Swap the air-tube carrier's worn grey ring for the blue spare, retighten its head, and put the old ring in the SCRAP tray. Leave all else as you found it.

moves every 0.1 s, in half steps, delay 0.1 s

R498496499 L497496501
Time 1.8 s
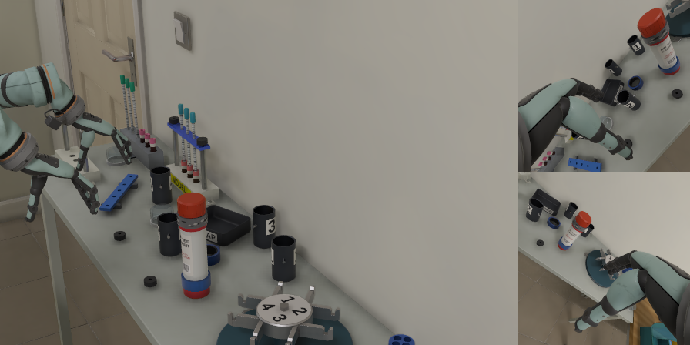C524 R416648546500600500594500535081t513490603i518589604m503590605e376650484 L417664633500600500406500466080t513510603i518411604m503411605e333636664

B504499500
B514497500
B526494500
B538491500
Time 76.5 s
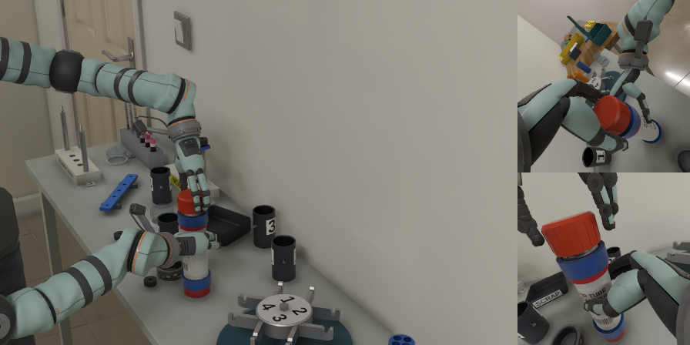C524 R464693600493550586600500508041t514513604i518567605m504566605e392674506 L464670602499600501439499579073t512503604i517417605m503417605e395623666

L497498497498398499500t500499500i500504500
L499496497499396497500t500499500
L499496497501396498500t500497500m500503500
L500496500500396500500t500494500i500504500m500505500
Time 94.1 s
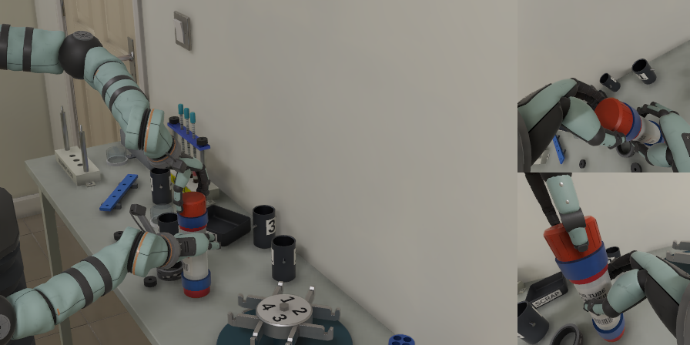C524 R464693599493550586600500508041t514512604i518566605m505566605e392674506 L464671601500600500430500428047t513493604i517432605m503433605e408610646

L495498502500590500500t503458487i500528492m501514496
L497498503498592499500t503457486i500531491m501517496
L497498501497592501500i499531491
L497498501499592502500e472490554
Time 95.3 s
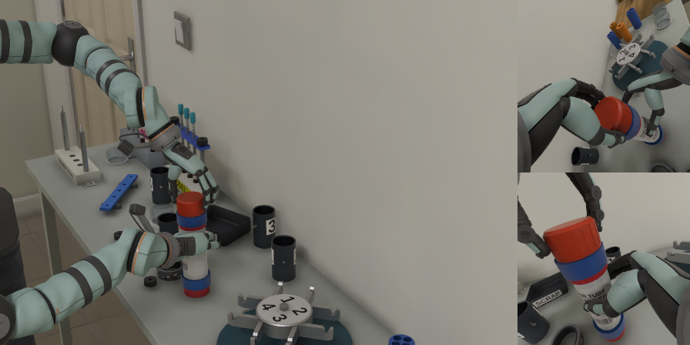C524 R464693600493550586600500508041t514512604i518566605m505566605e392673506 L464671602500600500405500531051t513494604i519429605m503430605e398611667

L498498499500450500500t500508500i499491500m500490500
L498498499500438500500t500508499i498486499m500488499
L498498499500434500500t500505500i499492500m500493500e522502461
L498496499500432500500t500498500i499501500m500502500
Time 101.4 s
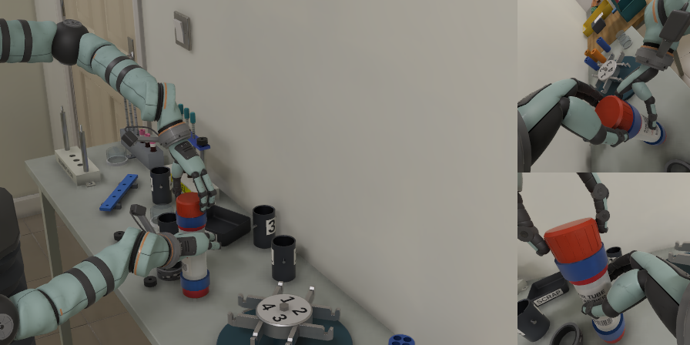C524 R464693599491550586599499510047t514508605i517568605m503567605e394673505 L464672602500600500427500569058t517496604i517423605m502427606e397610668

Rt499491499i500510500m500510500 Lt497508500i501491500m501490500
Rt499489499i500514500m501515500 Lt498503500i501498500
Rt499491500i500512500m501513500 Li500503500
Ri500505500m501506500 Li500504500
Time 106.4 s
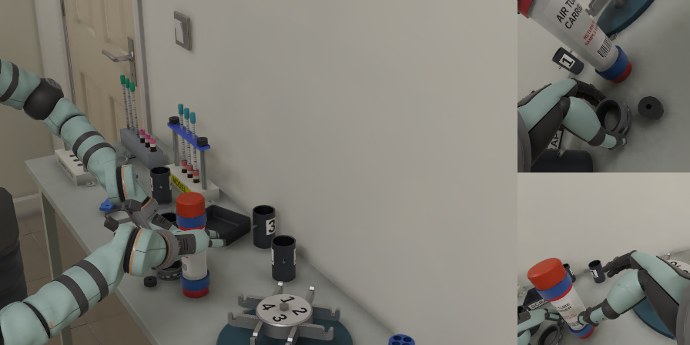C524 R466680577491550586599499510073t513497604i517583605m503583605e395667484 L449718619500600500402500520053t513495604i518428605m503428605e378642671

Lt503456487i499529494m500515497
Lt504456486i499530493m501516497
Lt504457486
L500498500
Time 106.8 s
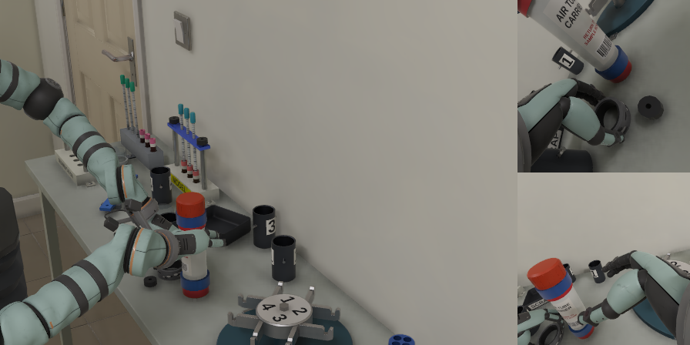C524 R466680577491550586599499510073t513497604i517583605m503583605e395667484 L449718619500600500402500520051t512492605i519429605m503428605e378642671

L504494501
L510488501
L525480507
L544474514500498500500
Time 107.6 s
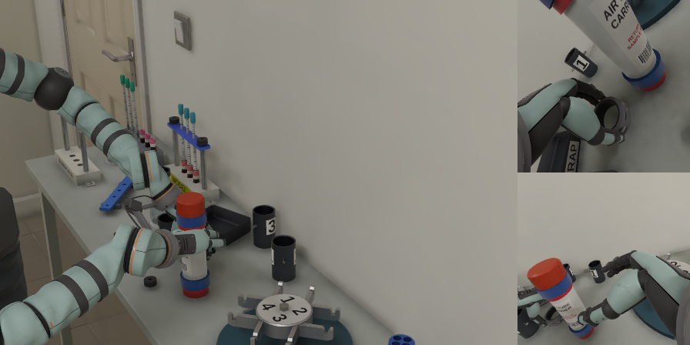C524 R466680577491550586599499510073t513497604i517583605m503583605e395667484 L464710626499600500402499519051t512492605i519429605m504428605e388632669

L539468575
L523476585500498500500
L510482593500498500500
L500488596501498498500
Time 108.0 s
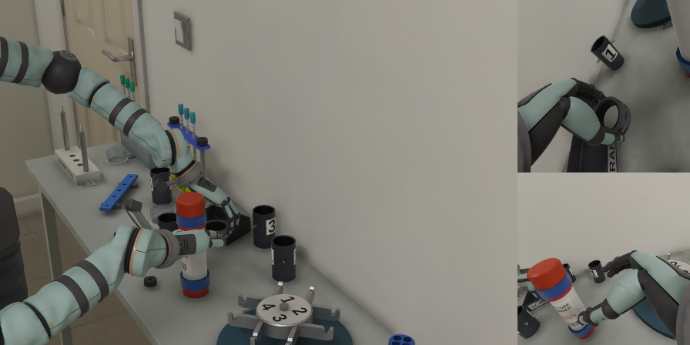C524 R466680577491550586599499510073t513497604i517583605m503583605e395667484 L472705643499600500401500517051t512492605i519429605m504428605e389625672

L497492586501498498500
L495494573500498500500
L496494552
L497496531
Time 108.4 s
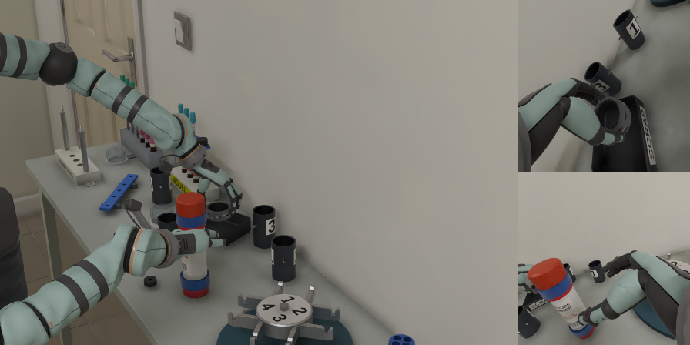C524 R466680577491550586599499510073t513497604i517583605m503583605e395667484 L472704661500600500401500515051t512492605i519429605m504428605e386624676

L497496516
hold
hold
hold
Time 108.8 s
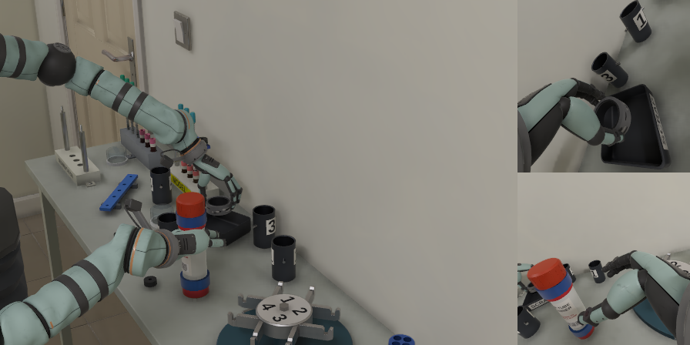C524 R466680577491550586599499510073t513497604i517583605m503583605e395667484 L472704664500600500401500515051t512492605i519429605m504428605e386624676

L499508497
L497520497t505457485m500517496
L497532497
L498540499
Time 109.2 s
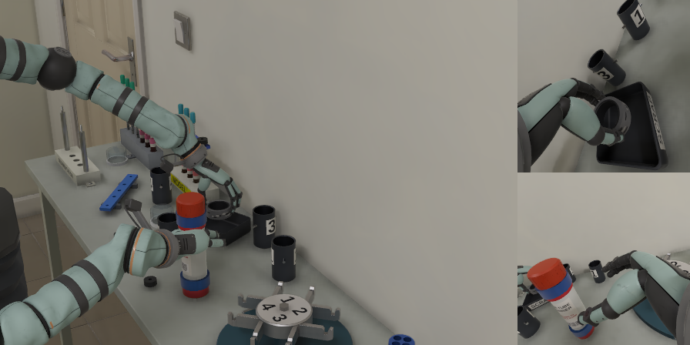C524 R466680577491550586599499510073t513497604i517583605m503583605e395667484 L472708664500600500401500515051t512492605i519429605m503428605e386628673

L496542499
L497536497
L496522499
L496508501t503467492i498524496m501513498
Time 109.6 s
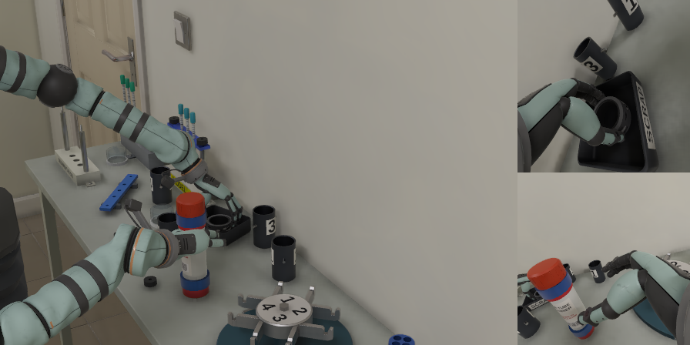C524 R466680577491550586599499510073t513497604i517583605m503583605e395667484 L472717664500600500401500515051t513492605i519429605m503428605e387634668

L498498499t501488499i499508500m500504500
L498496499500502500500t500501500i500499500m500499500
Lt500501500i501499500m500499500
L498498499500502500500t500501500i501498500m500498500
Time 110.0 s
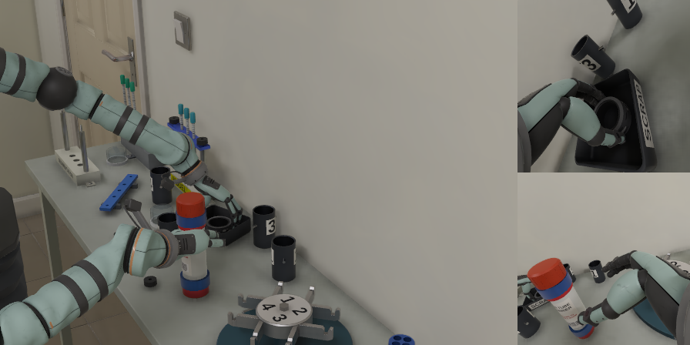C524 R466680577491550586599499510073t513497604i517583605m503583605e395667484 L472717664500600500401500516055t513495604i519427605m503427605e387635667

Lt500501500i500498500m500498500
Lt500504499i500495500m500494500
Lt500508499i499492500m500491500
Lt500506500i499494500m501494500
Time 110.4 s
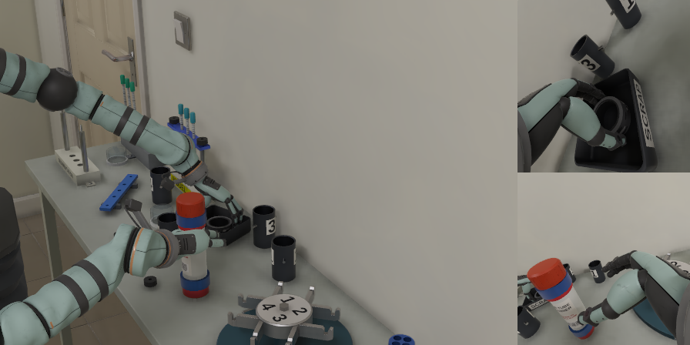C524 R466680577491550586599499510073t513497604i517583605m503583605e395667484 L472717664500600500401500517065t513499604i519421606m503421605e387635667

L498494499t500502501i499499500m501499500
L498488499i499503500m500503500
L496478499t500498500m500503500
L493462495e497462531
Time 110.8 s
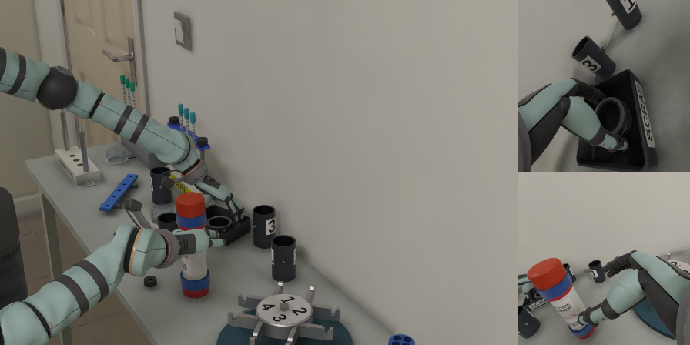C524 R466680577491550586599499510073t513497604i517583605m503583605e395667484 L472714664500600500401500517066t513500605i518421605m503421605e387633669

L489444494
L482428491
L475414487
L469414485
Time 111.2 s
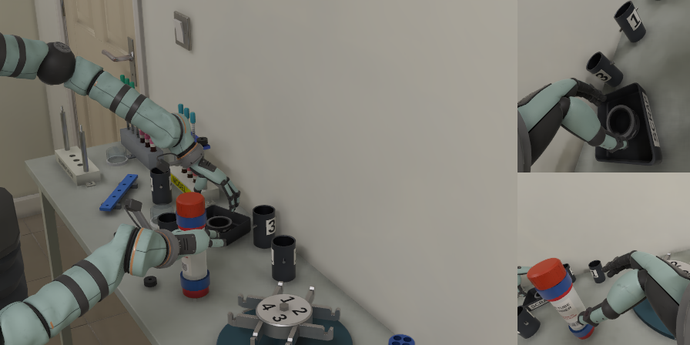C524 R466680577491550586599499510073t513497604i517583605m503583605e395667484 L468698662500600500401500517065t513500604i518422605m503421605e384619680

L469422485
L478442486
L486462491
L493480495
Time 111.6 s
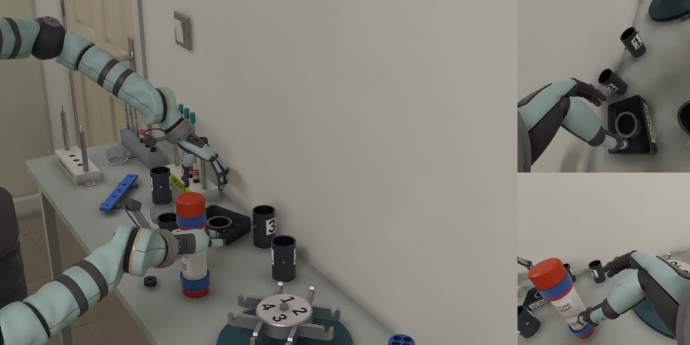C524 R466680577491550586599499510073t513497604i517583605m503583605e395667484 L465688660500600500401500517065t513500604i518422605m503421605e380611686

hold
hold
hold
hold
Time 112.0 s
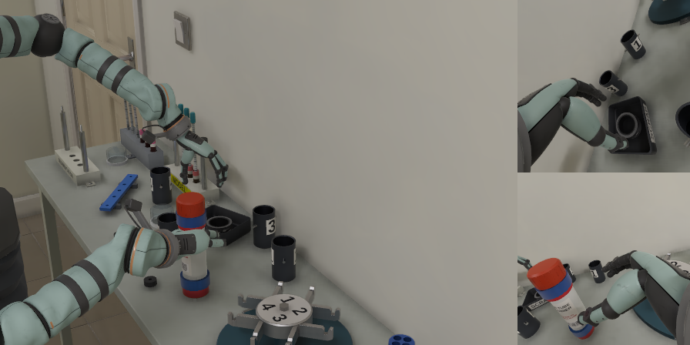C524 R466680577491550586599499510073t513497604i517583605m503583605e395667484 L464688660500600500401500517065t513500604i518422605m503421605e380610686

hold
hold
hold
hold
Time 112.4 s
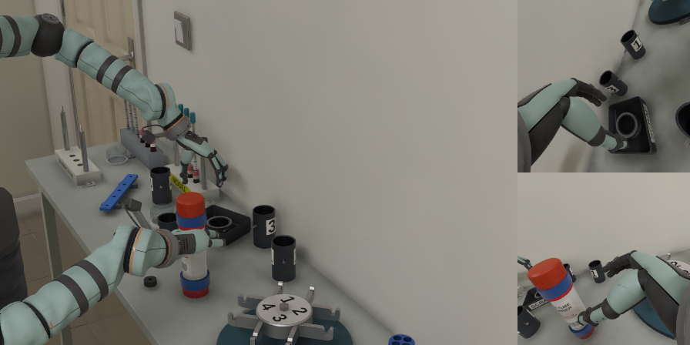C524 R466680577491550586599499510073t513497604i517583605m503583605e395667484 L464688660500600500401500517065t513500604i518422605m503421605e380610686

hold
hold
hold
hold
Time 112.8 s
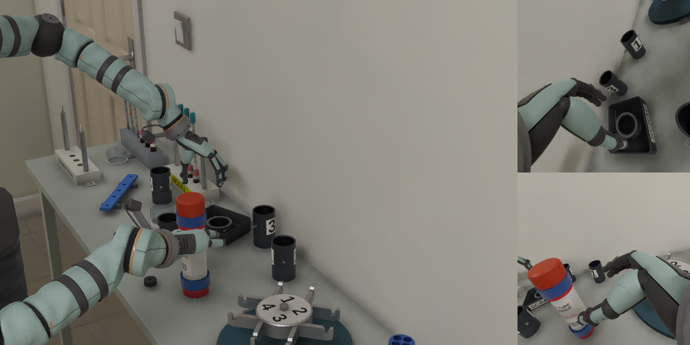C524 R466680577491550586599499510073t513497604i517583605m503583605e395667484 L464688660500600500401500517065t513500604i518422605m503421605e380610686

done
